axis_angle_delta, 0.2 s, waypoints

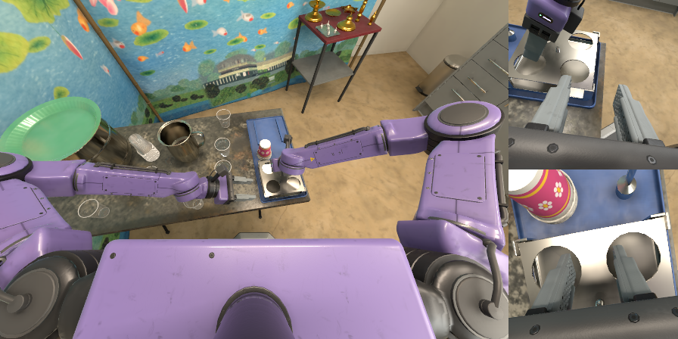R 454 -107 55, 41 6 -91, 15 -99 0, 45. L 316 15 138, 13 -86 -50, -99 -15 0, 50. Base. Head 0 63. Camera 113 0 697, 45 0 -89, 0 -100 0

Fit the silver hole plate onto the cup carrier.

right position: 0.0 0.0 0.0; rotation: 0.02 1.00 0.02 0.1; gripper: 5.2
left position: 0.0 0.0 0.0
base: 0.0 0.0 0.0
